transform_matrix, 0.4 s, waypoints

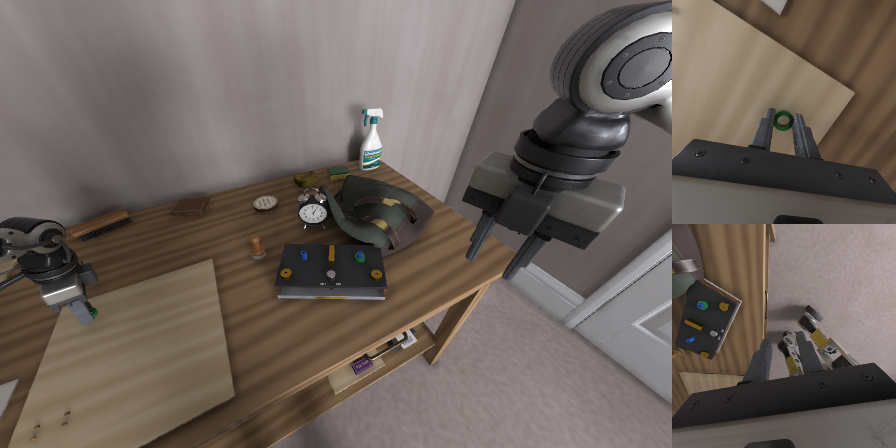R 348 -168 1085, 0 0 -100, -63 -78 0, 34. L 342 585 829, -14 11 -98, 64 77 0, 25. Base. Head 6 40. Camera 124 9 1314, 76 8 -64, 10 -99 0
right matrix: 0.778 -0.628 0.002 0.348 -0.628 -0.778 -0.003 -0.168 0.003 0.001 -1.000 1.085; gripper: 0.034
left matrix: -0.755 0.641 -0.136 0.342 0.632 0.767 0.112 0.585 0.176 -0.002 -0.984 0.829; gripper: 0.025
base: 0.000 0.000 0.000
head: 0.104 0.699

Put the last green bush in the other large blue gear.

right matrix: 0.778 -0.628 0.002 0.347 -0.628 -0.778 -0.003 -0.168 0.003 0.001 -1.000 1.085
left matrix: -0.755 0.641 -0.136 0.402 0.631 0.767 0.112 0.453 0.176 -0.002 -0.984 0.849; gripper: 0.020
